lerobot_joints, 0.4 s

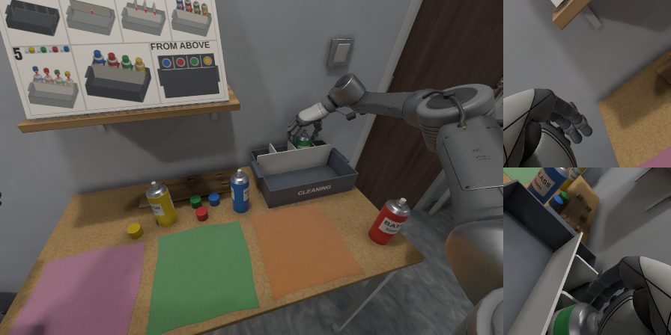R joints 85 63 -108 46 -17 63 71, 771 -405 136, 26 -4 -97, 16 99 0, 67, tips 12 9 134, 25 92 136, 7 92 136, -11 92 132. L joints 106 105 -92 123 -100 71 -131, 488 397 249, -3 14 -99, -99 -15 1, 69, tips 12 -8 134, 25 -93 135, 6 -93 135, -11 -94 131. Torso joints 604. Base. Head -15 38. Camera 138 -22 546, 76 -20 -62, -26 -97 0
{"right_j1.pos": 84.5, "right_j2.pos": 62.8, "right_j3.pos": -108.4, "right_j4.pos": 45.6, "right_j5.pos": -16.9, "right_j6.pos": 63.2, "right_j7.pos": 70.7, "right_grip.pos": 65, "right_thumb_x.pos": 11.7, "right_thumb_y.pos": 8.7, "right_thumb_z.pos": 134.2, "right_index_x.pos": 24.7, "right_index_y.pos": 92.2, "right_index_z.pos": 135.7, "right_middle_x.pos": 7.1, "right_middle_y.pos": 92.5, "right_middle_z.pos": 135.8, "right_ring_x.pos": -11.4, "right_ring_y.pos": 92.2, "right_ring_z.pos": 131.5, "left_j1.pos": 106.4, "left_j2.pos": 105.1, "left_j3.pos": -92.2, "left_j4.pos": 123.5, "left_j5.pos": -100.5, "left_j6.pos": 71.4, "left_j7.pos": -131.0, "left_grip.pos": 66, "left_thumb_x.pos": 11.6, "left_thumb_y.pos": -8.2, "left_thumb_z.pos": 134.0, "left_index_x.pos": 24.6, "left_index_y.pos": -93.1, "left_index_z.pos": 135.0, "left_middle_x.pos": 6.3, "left_middle_y.pos": -93.5, "left_middle_z.pos": 135.3, "left_ring_x.pos": -11.2, "left_ring_y.pos": -93.7, "left_ring_z.pos": 131.1, "t1.pos": 604.4, "forward.pos": 0.0, "left.pos": 0.0, "turn_left.pos": 0.0, "pan.pos": -15.0, "tilt.pos": 38.0}

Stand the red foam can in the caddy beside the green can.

{"right_j1.pos": 85.7, "right_j2.pos": 63.4, "right_j3.pos": -108.5, "right_j4.pos": 45.8, "right_j5.pos": -17.4, "right_j6.pos": 64.0, "right_j7.pos": 71.6, "right_grip.pos": 65, "right_thumb_x.pos": 11.6, "right_thumb_y.pos": 9.1, "right_thumb_z.pos": 134.2, "right_index_x.pos": 24.8, "right_index_y.pos": 91.9, "right_index_z.pos": 135.7, "right_middle_x.pos": 7.0, "right_middle_y.pos": 93.0, "right_middle_z.pos": 135.8, "right_ring_x.pos": -11.4, "right_ring_y.pos": 93.2, "right_ring_z.pos": 131.5, "left_j1.pos": 106.4, "left_j2.pos": 105.1, "left_j3.pos": -92.2, "left_j4.pos": 123.5, "left_j5.pos": -100.5, "left_j6.pos": 71.4, "left_j7.pos": -131.0, "left_grip.pos": 67, "left_thumb_x.pos": 11.9, "left_thumb_y.pos": -7.7, "left_thumb_z.pos": 134.0, "left_index_x.pos": 24.6, "left_index_y.pos": -93.0, "left_index_z.pos": 135.0, "left_middle_x.pos": 6.3, "left_middle_y.pos": -93.0, "left_middle_z.pos": 135.4, "left_ring_x.pos": -11.1, "left_ring_y.pos": -93.6, "left_ring_z.pos": 131.1, "t1.pos": 604.5, "forward.pos": 0.0, "left.pos": -0.2, "turn_left.pos": 0.0, "pan.pos": -15.0, "tilt.pos": 38.0}
